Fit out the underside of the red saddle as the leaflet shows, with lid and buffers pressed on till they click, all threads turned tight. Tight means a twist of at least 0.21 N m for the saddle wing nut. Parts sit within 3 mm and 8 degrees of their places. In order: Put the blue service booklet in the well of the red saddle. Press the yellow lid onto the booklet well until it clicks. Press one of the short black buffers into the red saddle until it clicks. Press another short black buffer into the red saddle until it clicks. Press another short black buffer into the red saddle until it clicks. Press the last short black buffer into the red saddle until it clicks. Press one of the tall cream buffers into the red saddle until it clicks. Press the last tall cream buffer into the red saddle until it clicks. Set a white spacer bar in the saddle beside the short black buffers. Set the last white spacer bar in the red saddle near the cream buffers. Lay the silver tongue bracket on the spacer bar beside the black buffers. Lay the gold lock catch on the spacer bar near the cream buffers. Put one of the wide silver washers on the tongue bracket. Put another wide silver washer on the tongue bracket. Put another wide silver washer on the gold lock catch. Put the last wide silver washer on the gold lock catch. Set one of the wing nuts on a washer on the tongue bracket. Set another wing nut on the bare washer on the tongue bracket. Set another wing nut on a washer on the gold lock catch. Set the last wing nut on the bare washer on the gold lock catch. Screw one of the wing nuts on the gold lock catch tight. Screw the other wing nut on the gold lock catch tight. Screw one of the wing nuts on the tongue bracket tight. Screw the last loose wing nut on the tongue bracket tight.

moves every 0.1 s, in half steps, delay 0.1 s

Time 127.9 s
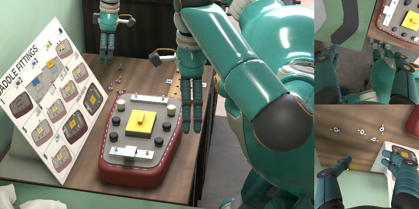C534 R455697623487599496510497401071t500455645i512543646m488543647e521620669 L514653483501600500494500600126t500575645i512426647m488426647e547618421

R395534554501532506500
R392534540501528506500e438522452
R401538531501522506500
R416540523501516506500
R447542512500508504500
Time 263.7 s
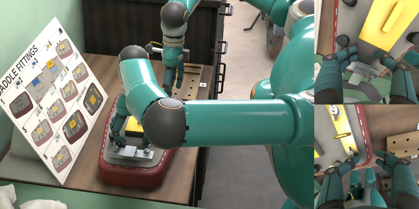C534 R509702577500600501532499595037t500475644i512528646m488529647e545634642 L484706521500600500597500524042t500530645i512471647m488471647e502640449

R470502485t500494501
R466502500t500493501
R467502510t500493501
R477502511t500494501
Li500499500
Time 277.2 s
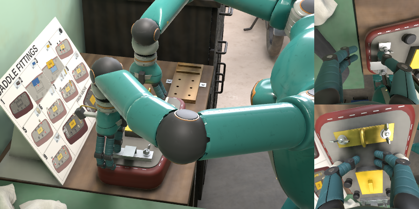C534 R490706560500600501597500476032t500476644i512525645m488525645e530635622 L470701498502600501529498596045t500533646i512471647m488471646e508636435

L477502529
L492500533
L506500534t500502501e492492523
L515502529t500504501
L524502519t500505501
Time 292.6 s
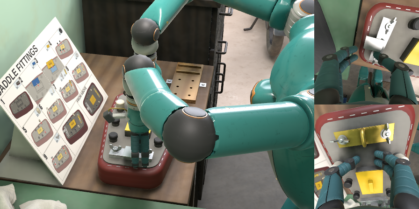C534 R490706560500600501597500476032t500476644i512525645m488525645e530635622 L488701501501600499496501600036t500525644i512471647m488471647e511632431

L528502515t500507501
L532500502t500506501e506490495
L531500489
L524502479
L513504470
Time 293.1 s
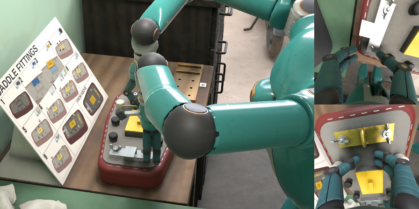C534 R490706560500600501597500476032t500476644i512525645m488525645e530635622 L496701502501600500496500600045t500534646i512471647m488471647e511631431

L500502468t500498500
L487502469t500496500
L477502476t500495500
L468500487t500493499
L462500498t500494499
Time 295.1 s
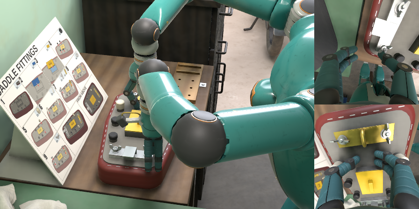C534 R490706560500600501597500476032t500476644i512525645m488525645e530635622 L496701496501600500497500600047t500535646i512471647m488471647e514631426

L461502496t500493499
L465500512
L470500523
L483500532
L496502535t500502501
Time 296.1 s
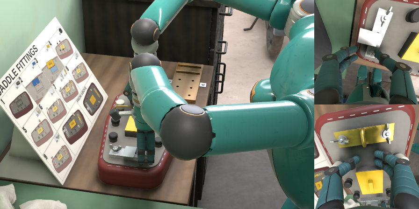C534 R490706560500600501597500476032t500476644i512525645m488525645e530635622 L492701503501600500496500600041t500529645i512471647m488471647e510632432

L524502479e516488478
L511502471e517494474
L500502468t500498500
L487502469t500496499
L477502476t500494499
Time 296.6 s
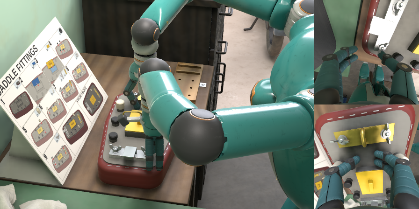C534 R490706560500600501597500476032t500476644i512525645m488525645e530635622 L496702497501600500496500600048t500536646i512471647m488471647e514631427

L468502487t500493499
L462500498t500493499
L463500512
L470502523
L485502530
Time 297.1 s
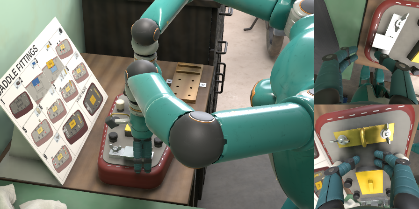C534 R490706560500600501597500476032t500476644i512525645m488525645e530635622 L489702496501600500496500600038t500526645i512471647m488471647e513632427

L498502532t500503501
L509502529t500504501
L521502524t500506501
L527502511t500506501
L528502501t500506501
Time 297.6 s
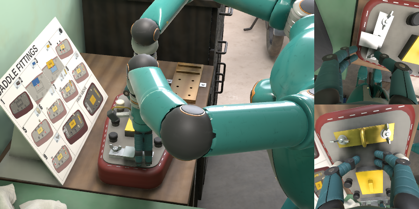C534 R490706560500600501597500476032t500476644i512525645m488525645e530635622 L491702503501600500496501600039t500527645i512471647m488471647e510632432

L520502498t500505501
hold
hold
Lt500499500
L498498500500498498500t500500499i500504500m500504500
L496484504500484498500t500499499i500512500m500512500
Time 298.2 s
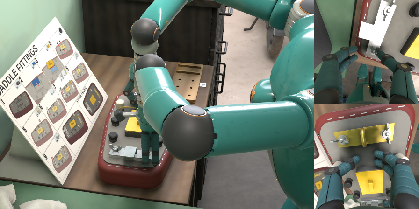C534 R490706560500600501597500476032t500476644i512525645m488525645e530635622 L494702503501600500496500600046t500534646i512471647m488471647e510632431

L495472511500466500500i500512500e501478510
L490474519500440500500t500489498i500505498m500505498
L487484526500424500500t500474493i500513495m500513495
L490494517500446500500t500494500i500502500m500502500
L493498507500478500500t500497502
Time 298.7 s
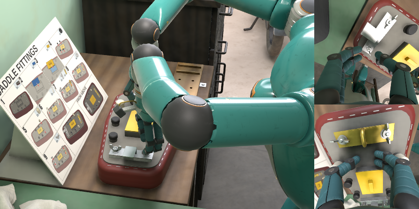C534 R490706560500600501597500476032t500476644i512525645m488525645e530635622 L493697506502600500457501590024t500524644i512483645m488483645e510628435

Lt500502504
hold
Lt500497499i500503499m500502499
Lt500484494i500512496m500512496
Lt500499500i500499500m500500501
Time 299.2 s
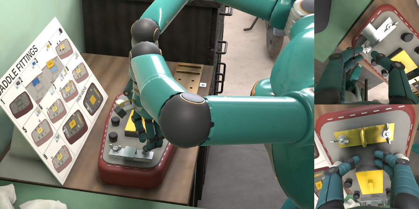C534 R490706560500600501597500476032t500476644i512525645m488525645e530635622 L492696507502600500448501586017t500519645i512484646m488484646e509628436

Li500497501
hold
hold
L498512502500488500500
L498524502500478500500
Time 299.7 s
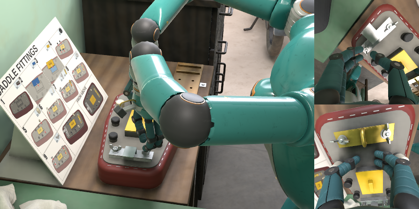C534 R490706560500600501597500476032t500476644i512525645m488525645e530635622 L492696507502600500448501586015t500517645i512484646m488485647e509628435

L498528502500484500500
L498524500
L498514500
hold
hold
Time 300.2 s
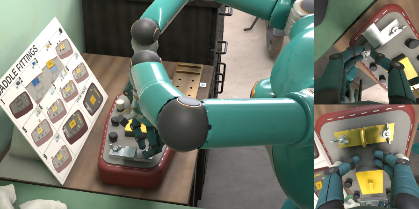C534 R490706560500600501597500476032t500476644i512525645m488525645e530635622 L492702507501600500440501580016t500517645i512484646m488484647e509630436

L498502500t500496500i500503500m500505499
Lt500495500i500504500m500506499
Lt500495500m500506500
Lt500495500i500504500m500505500
Lt500495500i500504500m500504500
Lt500497500i500504500m500505500
Lt500494498i500504499m500505498
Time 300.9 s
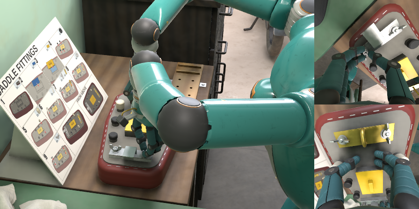C534 R490706560500600501597500476032t500476644i512525645m488525645e530635622 L492702507501600500440501580004t500511646i512489647m488491647e508631436

Lt500481489i500514493m500516492
Lt500469479i500523487m500525485
Lt500468477i500526484m500528483
Lt500473480i500526485m500527484
Lt500473481i500525486
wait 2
L498500502498540500500
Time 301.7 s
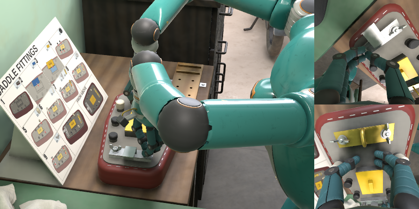C534 R490706560500600501597500476032t500476644i512525645m488525645e530635622 L492702507501600500440500580000t500504642i512491645m488493646e509631436

L498500502498582500500e498500502
L498502502500598500500
L500500502500600500500
L500500502498600500500
L500500502498600500500e497504506
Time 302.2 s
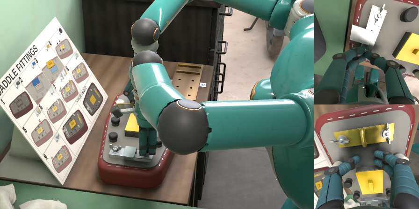C534 R490706560500600501597500476032t500476644i512525645m488525645e530635622 L492702507501600501501499600000t500504642i512491646m488493646e508632435

L500500502498600500500
L500500500498600500500
L500502500500602500500m500525485
L498504502500604498500m500521487e498506502
L498506504498604498500
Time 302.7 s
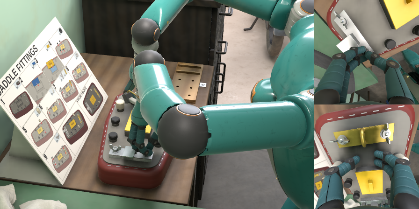C534 R490706560500600501597500476032t500476644i512525645m488525645e530635622 L493701507500600500580500561000t500505643i512490646m488496645e508634434

L498506504498598496500
L498508504499566494500
Lt500476483i500528484m500522487
Li500532481m500521487
hold
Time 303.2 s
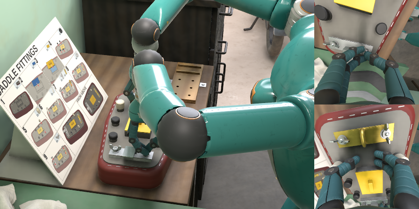C534 R490706560500600501597500476032t500476644i512525645m488525645e530635622 L493701506501600499600499501000t500502641i512489647m488496645e508635434

R500512504 Lt500481488i500524488m500516491
R501486506 L500506504t500493497i500508497m500506498
R503454512 L500504504t500501500i500499500m500499500
R506412517t500497501i500502501m500503501 Lt500502500i500498500m500498500
R511390525t500498500 Lt500504500i500497500m500497500
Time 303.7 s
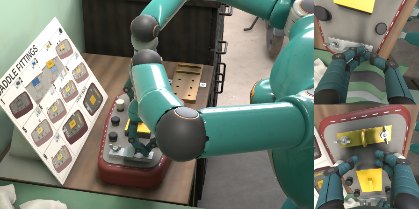C534 R491702561501600501597499476038t500472645i512527646m488527646e531633623 L492701507502600499600498500000t500502642i512488647m488495646e508635435

R513384531 L502502502t500505501i500496500m500496500
R516390534i500501500e532444517 L500496500t500518503i500488499m500483500
R521408548502500498500 L502476496t500529503i500482499m500479500
R527432559 L501450490t500523503i500487500m500482501e511472491
R527472561 L502422486t500512502i500494501m500489501e519458486
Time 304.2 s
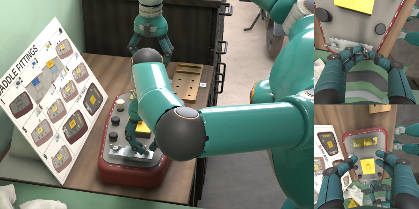C534 R494673570501600502597499476042t500470646i512529647m488529647e539619629 L493699507501600500600499500022t500518644i512477646m488482646e508634434

R522510556 L504408481e522456483
R512520533 L505404475i500501500
R503510510 L507412469
L510434459
L511458453
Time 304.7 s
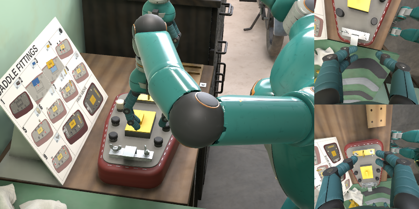C534 R499671581501600502597499476042t500470645i512529647m488529647e547618637 L494678502501600500600499500042t500530646i512471647m488472647e514624430

L509482469
L503496490
hold
L498502500500500500500
L500502500
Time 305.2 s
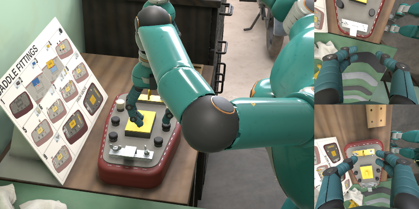C534 R499671581502600502597499476042t500470645i512529647m488529647e547618637 L495670495501600500600499500042t500530646i512471647m488472647e518622425

hold
hold
hold
hold
hold
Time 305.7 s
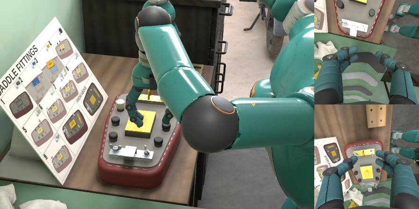C534 R499671581502600502597499476042t500470645i512529647m488529647e547618637 L495670495501600500600499500042t500530646i512471647m488472647e518622424

hold
hold
hold
hold
hold
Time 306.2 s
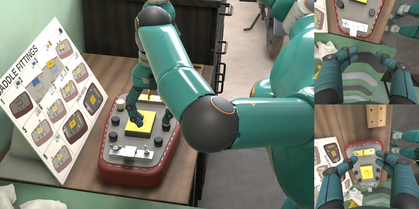C534 R499671581502600502597499476042t500470645i512529647m488529647e547618637 L495670495501600500600499500042t500530646i512471647m488472647e518622424

done
